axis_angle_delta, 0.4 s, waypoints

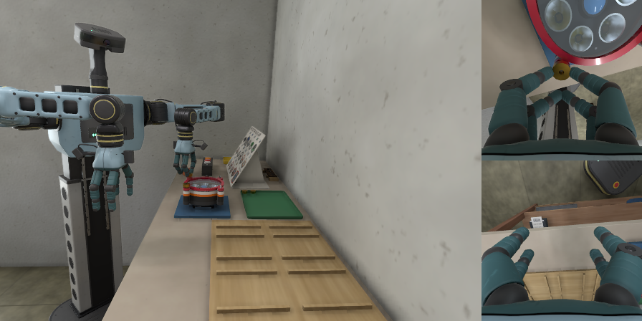R 500 -163 162, 2 1 -100, -66 75 -1, 87, tips 19 -52 131, 19 52 131, -19 52 131, -19 -52 131. L 318 202 124, 0 0 -100, 45 -89 0, 18, tips 18 17 130, 19 -18 130, -19 -6 127, -19 6 127. Base. Camera 1146 -446 422, -62 75 -23, 76 65 5

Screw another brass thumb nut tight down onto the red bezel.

right position: 0.1 0.1 0.0; rotation: -0.19 0.89 -0.41 0.7; gripper: 8.8; thumb: 0.0 0.0 0.0; index: 0.0 0.0 0.0; middle: 0.0 0.0 0.0; ring: 0.0 0.0 0.0
left position: 0.3 2.0 0.0; rotation: 0.00 0.00 -1.00 64.0; gripper: 0.4; thumb: 0.0 -1.1 -0.4; index: 0.0 1.9 -0.8; middle: 0.0 0.6 -0.3; ring: 0.0 -0.6 -0.3
base: 0.0 0.0 0.0
